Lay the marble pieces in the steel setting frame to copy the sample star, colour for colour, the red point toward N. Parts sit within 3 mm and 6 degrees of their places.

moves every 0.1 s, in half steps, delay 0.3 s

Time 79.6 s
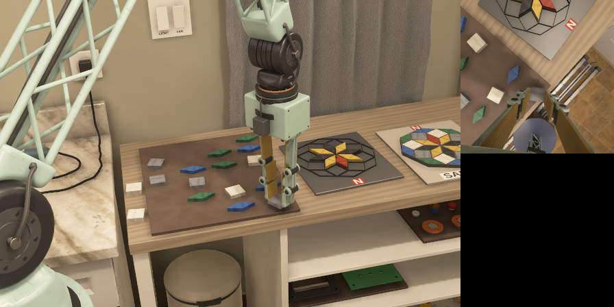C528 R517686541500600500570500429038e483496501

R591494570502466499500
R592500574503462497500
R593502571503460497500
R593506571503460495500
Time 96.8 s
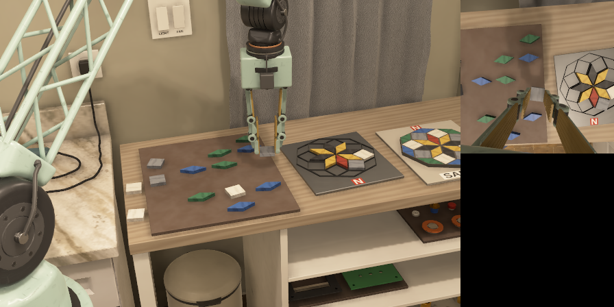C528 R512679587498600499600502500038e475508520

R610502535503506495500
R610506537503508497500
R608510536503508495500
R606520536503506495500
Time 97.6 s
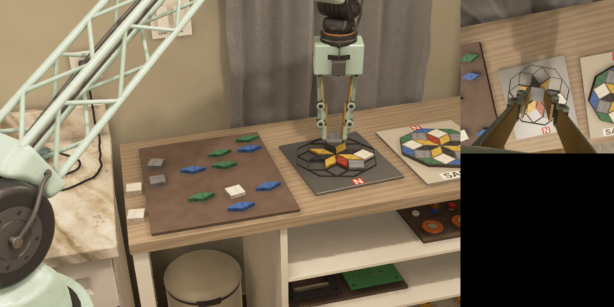C528 R560681604498600498599502489038e499536525

R509512504
hold
hold
R498500501
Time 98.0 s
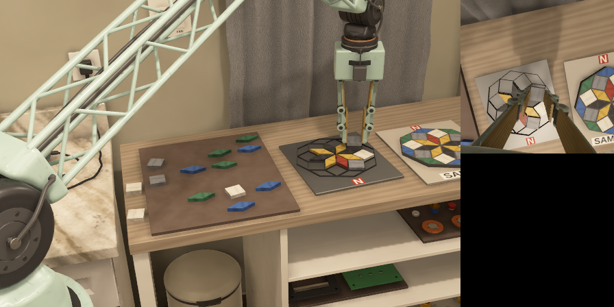C528 R572686608499600499599501487038e506548527

hold
hold
R500504500
R500508500
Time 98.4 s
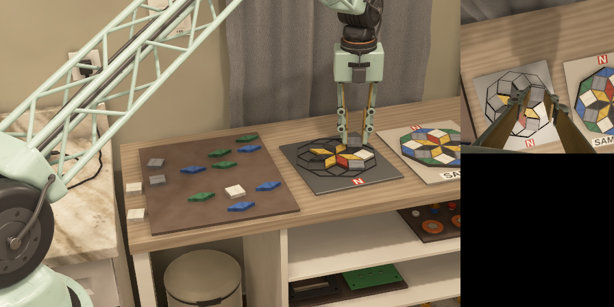C528 R572687608500600500599500487038e505547527

R500512500
R500510500
R500508500
R500506500
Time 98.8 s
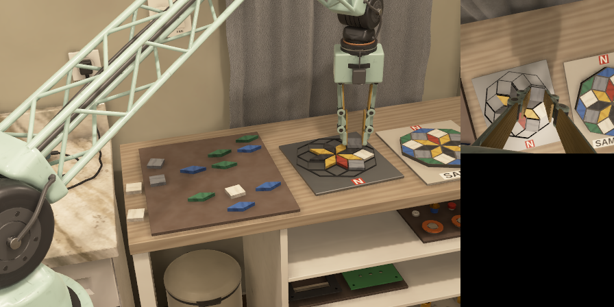C528 R572688608500600500599500487038e506548527

hold
hold
hold
R500500500500500500510
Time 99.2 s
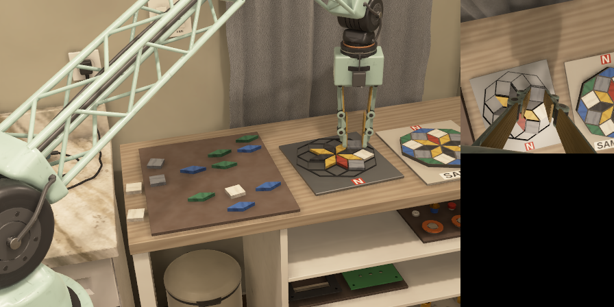C528 R572690608500600500599500487038e506549528

R500500500500500500505
hold
hold
hold
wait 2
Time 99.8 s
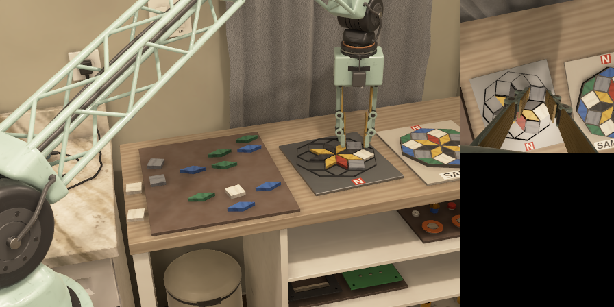C528 R572690608500600500599500487045e506549528

hold
R500494500
R500484500500500500506
R493468498
R485456492500498500500
R465456479500494500500
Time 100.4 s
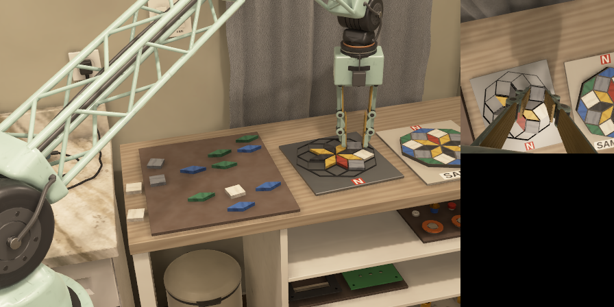C528 R572689608500600500599500487043e506549528

R442468465500492500500
R420482454498488501500
R408490447498484501500
R401498445497482503500
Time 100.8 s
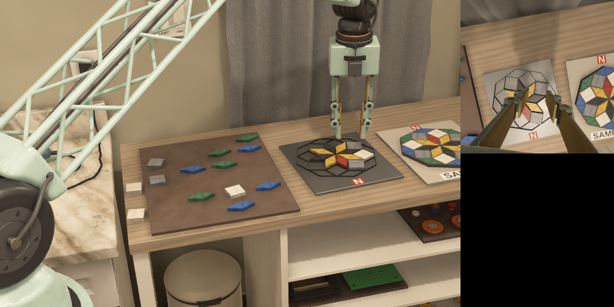C528 R567681605500600501599500490049e503540525

R400500441497480503500
R400500441497478503500
R400498441497478503500
R401498443497480503500
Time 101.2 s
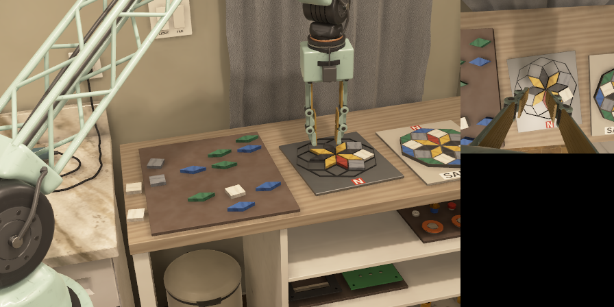C528 R548680594501600502600499501049e493522520

R401500443495480504500
R401500443495478505500
R401500443495478505500
R402502443497480503500
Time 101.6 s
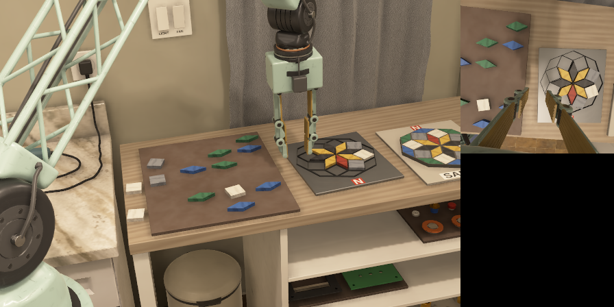C528 R528680581502600502599498516049e483508515

R401508445497482503500
R408516447495484504500
R420522452495486505500
R440528465497490505500
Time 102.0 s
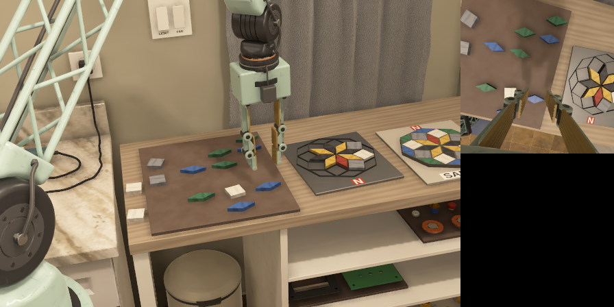C528 R507680569502600502595498531049e472498511

R462528477
R483520490
R495510497
hold
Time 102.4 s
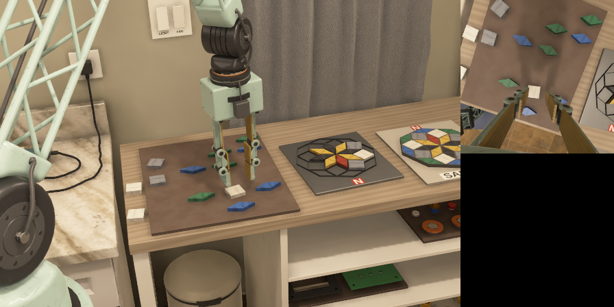C528 R492684559501600501592498540049e465495511

hold
hold
R501506502
R501512502
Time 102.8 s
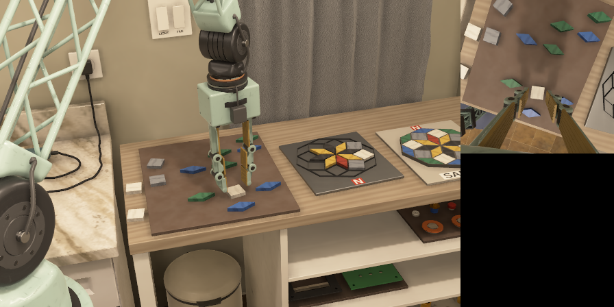C528 R491686559500600500592500540049e465496513

R500516500
R500514500
R500512500
R500508500
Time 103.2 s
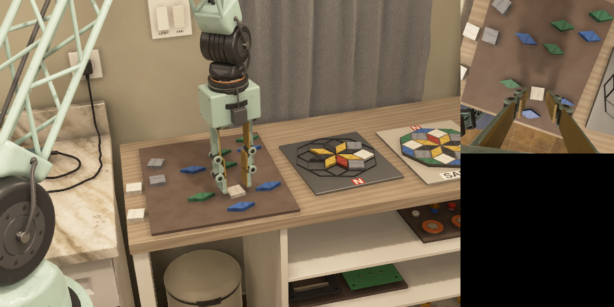C528 R491688559500600500592500539049e466497513

R499504498
hold
R500502500500500500486
hold
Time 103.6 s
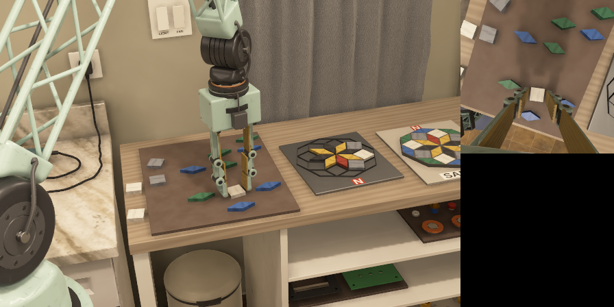C528 R491690559500600500592500539049e467499515

hold
hold
R500498500500500500495
hold
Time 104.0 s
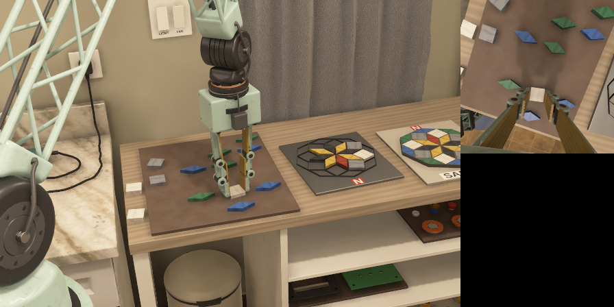C528 R491690559500600500592500539038e467499515

hold
hold
R500494500
R502484501
R508468506
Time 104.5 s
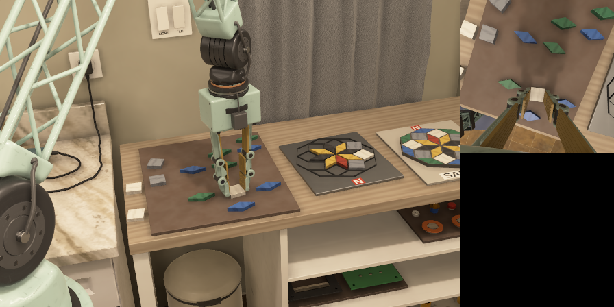C528 R491690559500600500592500539038e467499515

R519456515500498500500
R543456534500496500500
R566466550498496501500
R581484564498494501500
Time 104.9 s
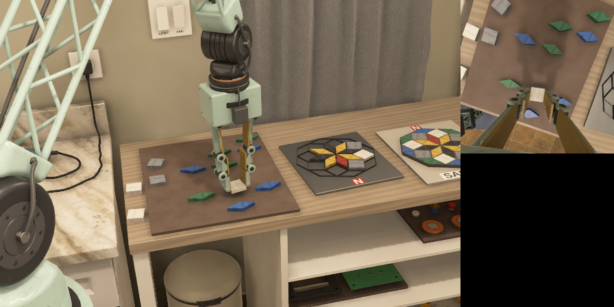C528 R492686560500600501592500540038e466497513

R589494570500492500500
R593500571503490497500
R591502572503488497500
R591502572503488495500
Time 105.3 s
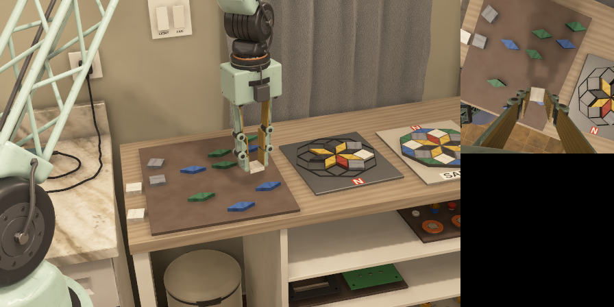C528 R505679571499600499590502543038e470498512

R591502572503490495500
R591504572505490496500
R591504572505488496500
R591506572505488496500
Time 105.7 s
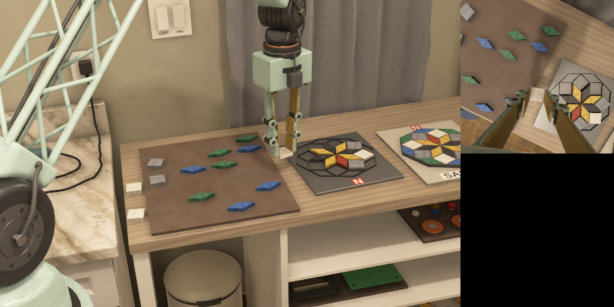C528 R524679586498600498586502551038e479509518

R591510572503490497500
R589520570503492495500
R586528567505494495500
R567532554505496495500
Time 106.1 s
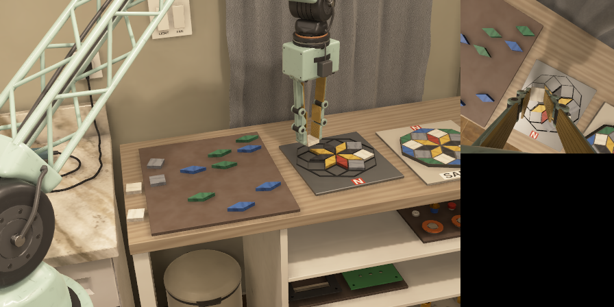C528 R540679599498600498582503557038e489523524

R548530536505496496500
R524522520
R509512508
hold
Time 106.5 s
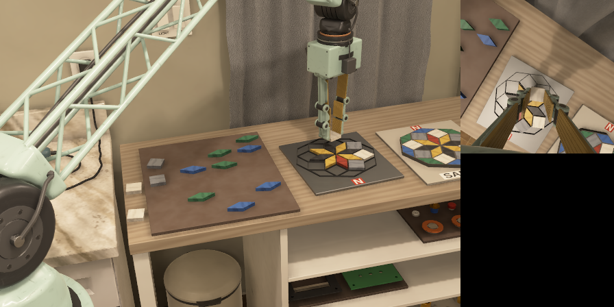C528 R557684612498600498580503560038e497542531

hold
hold
hold
hold
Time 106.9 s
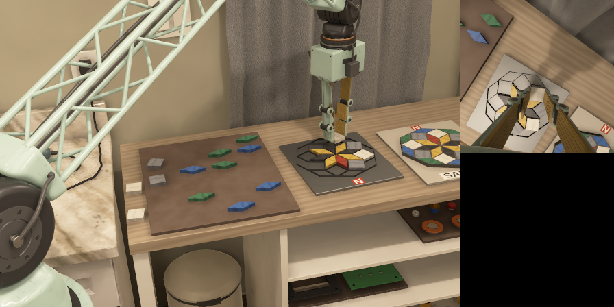C528 R560687615500600500579500561038e499546532

R500506500
R500510500
R500514500
R500510500
R500508500
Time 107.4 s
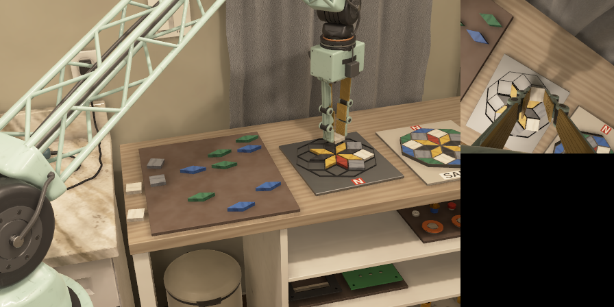C528 R560687615500600500579500561038e499546532

hold
R500502500
hold
hold
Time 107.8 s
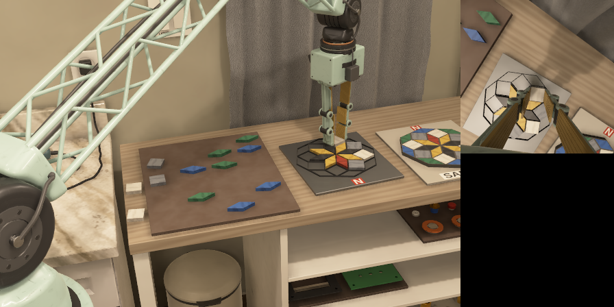C528 R560689615500600500579500561038e499547532

R500500500500500500510
R500500500500500500505
hold
hold
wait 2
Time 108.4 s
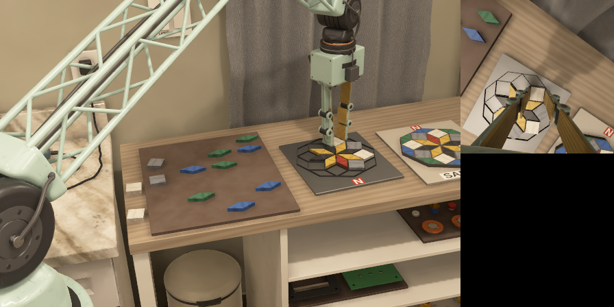C528 R560690615500600500579500561046e499547532

R500494500
R498484501500500500506
R491468498500502500500
R479456498
R451458495500506500500
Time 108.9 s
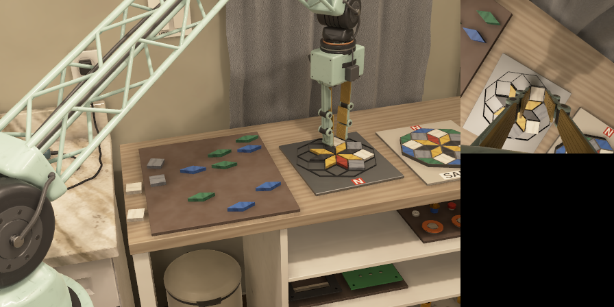C528 R560689615500600500579500561043e499547532

R425468492500510500500
R403482488498516501500
R390492488498518501500
R386500487498522501500
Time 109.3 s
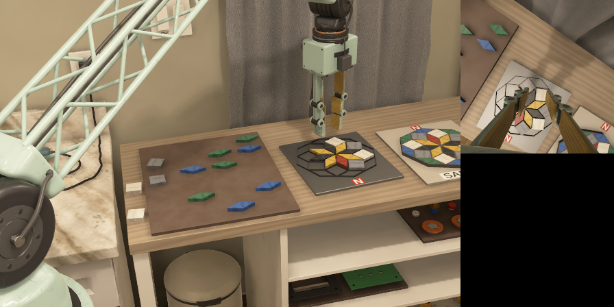C528 R553681614500600501581500559049e495539530

R384500487499524502500
R386498487497524503500
R387498489497524503500
R385500489497526505500
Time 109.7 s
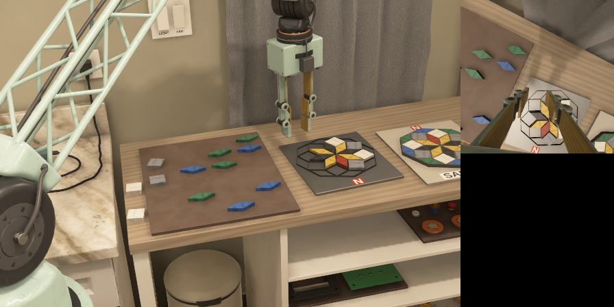C528 R531680611502600501589498546049e483525530

R386500487499526504500
R386500487499524502500
R386498487499524502500
R387498489497524505500
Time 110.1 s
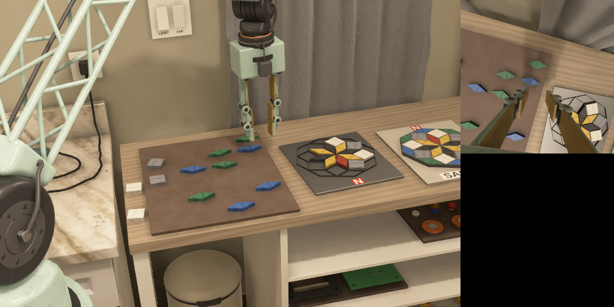C528 R507680608501600501596499529049e469516530

R386500487497526505500
R387500489499524502500
R386500487499524502500
R387504489499524504500
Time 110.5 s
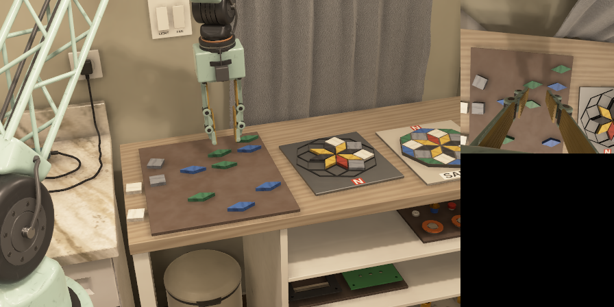C528 R483680605501600501599499512049e456508529

R388508488499522504500
R390514488499518504500
R399522487497516503500
R423528493497510503500
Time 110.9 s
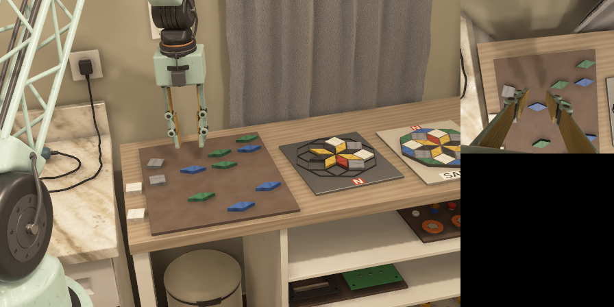C528 R462680602502600501600498495049e442503530

R448526494499506504500
R477518498
R494510500
R500504500
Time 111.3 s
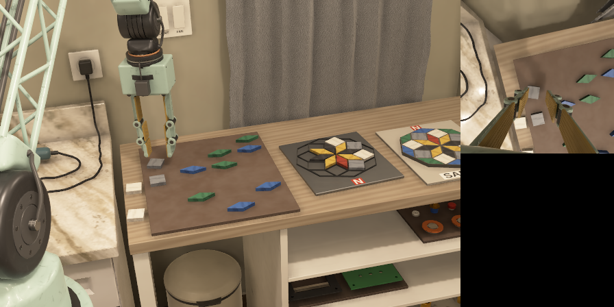C528 R440685599502600500599498484049e429503532

hold
hold
hold
R500506500
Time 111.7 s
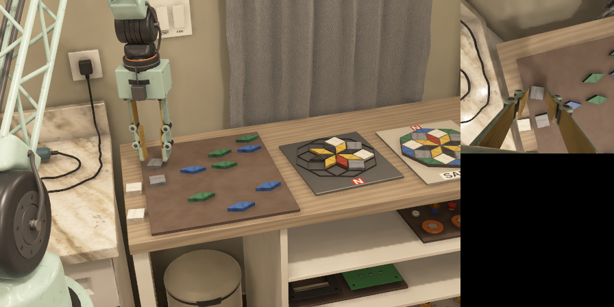C528 R438687599500600500599500483049e428504533

R500512500
R500516500
R500514500
R500510500
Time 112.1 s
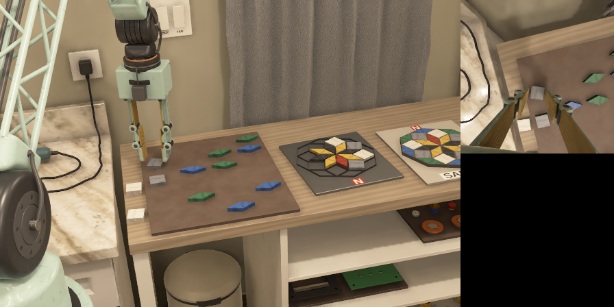C528 R438687599500600500599500483049e429505533

R500508500
hold
hold
R500500500500500500486
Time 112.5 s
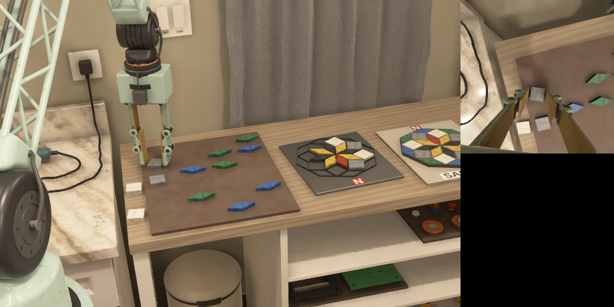C528 R438690599500600500599500483049e429506535

hold
hold
hold
R500500500500500500495
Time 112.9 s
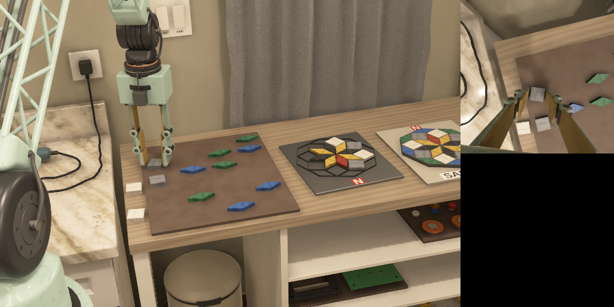C528 R438690599500600500599500483048e429507535

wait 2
R500494500
R502484499
R509466502
R520456503
R545456504
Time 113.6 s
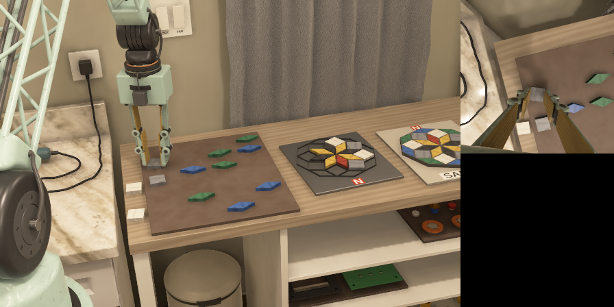C528 R438690599500600500599500483038e429507535

R571466507
R595482510498498501500
R609494510
R615500511
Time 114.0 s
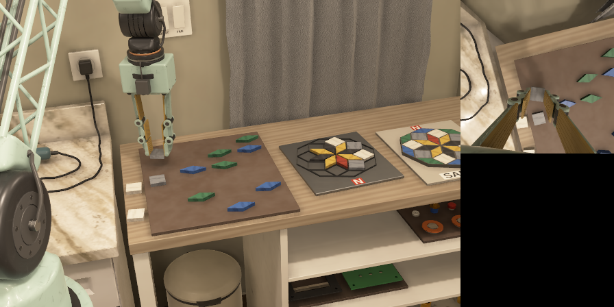C528 R443682600500600501599500483038e431502531

R615500511
R615500511
R613502509501498496500
R613500511
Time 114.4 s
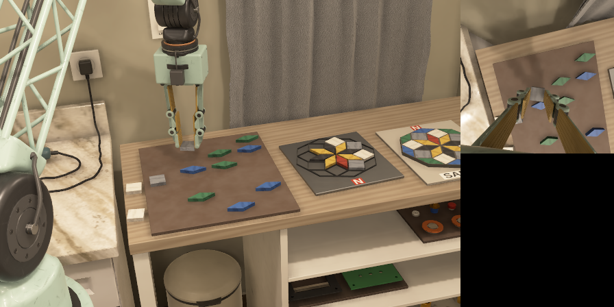C528 R464680602498600499599502484038e445505530

R613500511
R615500511503498497500
R615502511
R613500509
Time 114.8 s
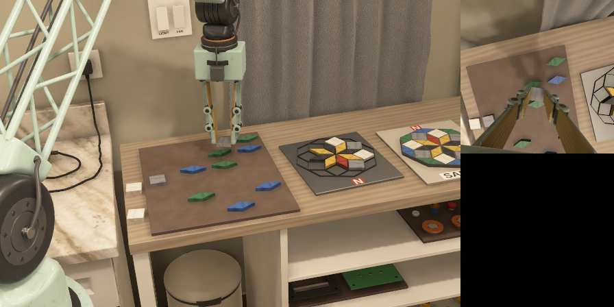C528 R488680605498600499599501485038e458510530

R613502511501498496500
R613504511
R613508511
R609518510
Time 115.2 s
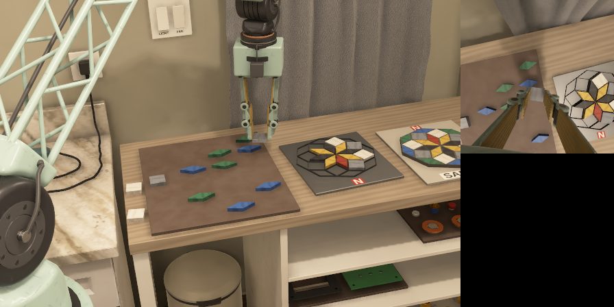C528 R509679607498600500599502486038e472517529

R598526509
R573530508
R548528507
R522520504
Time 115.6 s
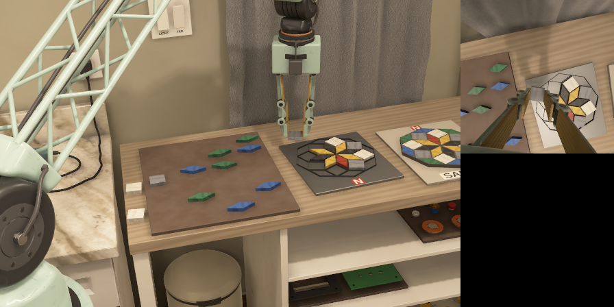C528 R535681610498600499599502487038e485528530

R506510500
R498504501
hold
hold
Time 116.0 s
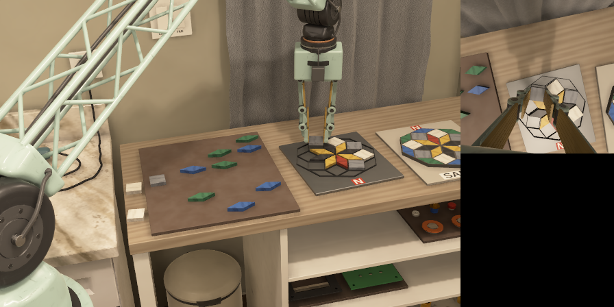C528 R547687611499600500599501487038e492536531

hold
R500504500
R500510500
R500512500
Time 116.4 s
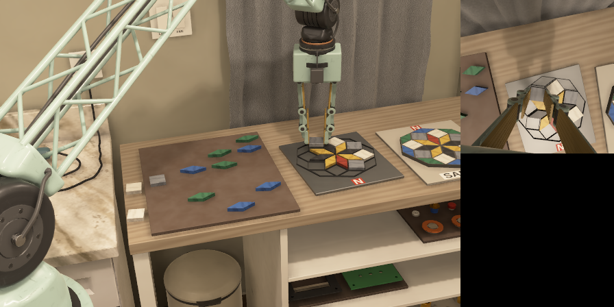C528 R547687611500600500599500487038e492536531

R500510500
R500506500
R500504500
hold
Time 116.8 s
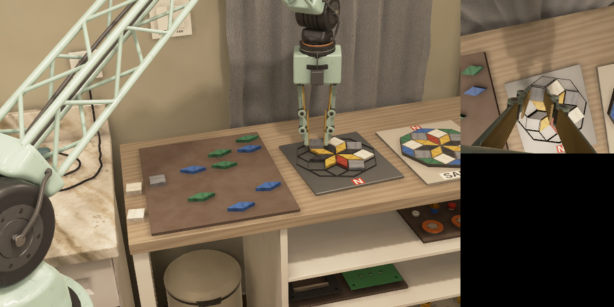C528 R547689611500600500599500487038e492537531

hold
R500500500500498500510
R500500500500498500505
R500500500500500500500
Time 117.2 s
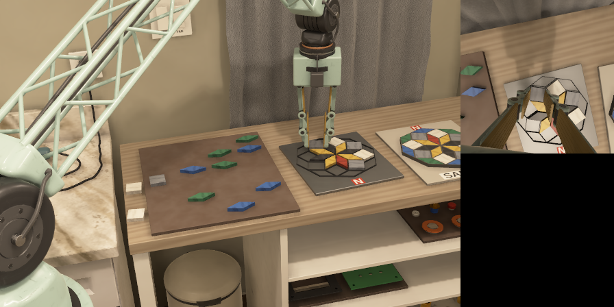C528 R547690611500600500599500487038e492537531

hold
hold
hold
R500494500
R498484501500500500506
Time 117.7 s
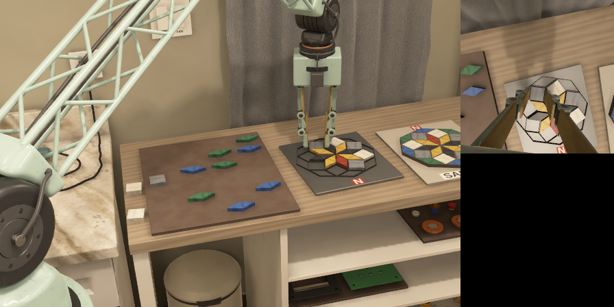C528 R547690611500600500599500487043e492537531

R489468497500502500500
R475458493500504500500
R447458482500510500500
R420466475500516500500
R400482470498524501500
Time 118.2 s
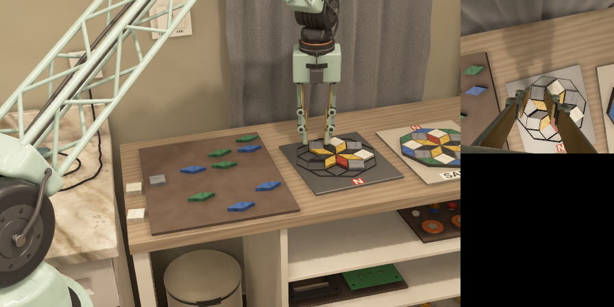C528 R547688611500600500599500487043e491535531

R391494469499530502500
R388500465497536503500
R388498465497538503500
R391500467497540503500
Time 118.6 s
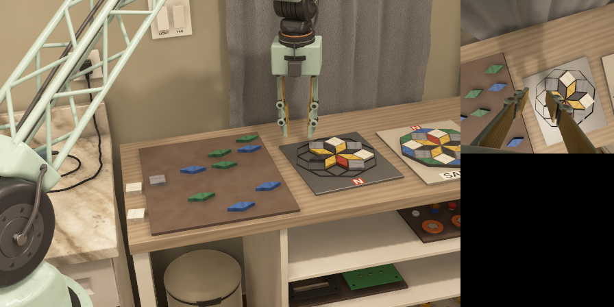C528 R531680606501600501597499476049e482521527

R391502467497540503500
R391500467497540505500
R389500467497540505500
R391500467497540505500
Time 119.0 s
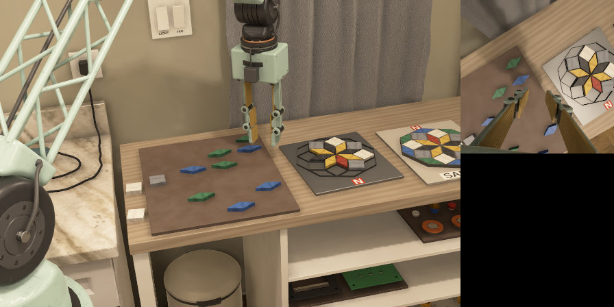C528 R508680599502600501587499450049e469510525

R389500467499538502500
R388500465497538503500
R391500467497540503500
R391500469497540505500
